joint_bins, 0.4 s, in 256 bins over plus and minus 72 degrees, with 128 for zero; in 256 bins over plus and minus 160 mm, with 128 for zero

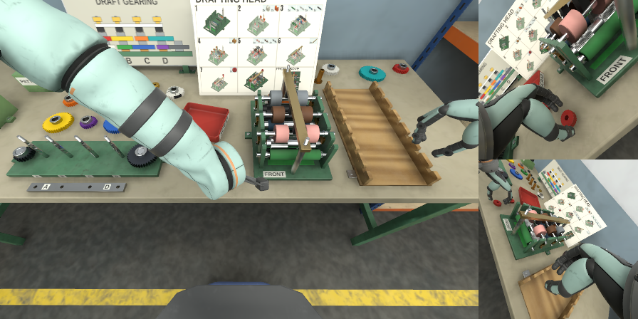R joints 21 72 30 129 125 -116 53, 413 -343 192, 0 0 -100, 91 42 0, 21, tips 13 22 104, 18 56 105, 3 56 105. L joints 129 32 -119 124 76 -74 154, 448 23 30, 0 0 -100, -100 -2 0, 40, tips 12 -13 105, 18 -66 106, 3 -65 106. Torso joints 161. Base. Head 0 42. Camera 196 -2 462, 56 0 -83, 0 -100 0

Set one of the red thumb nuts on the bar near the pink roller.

128 128 128 128 128 128 128 68 128 128 128 128 128 128 128 128 128 125 126 127 127 125 127 130 127 128 128 128 128 128 128 128 128 128 128 128 128 128 128 128
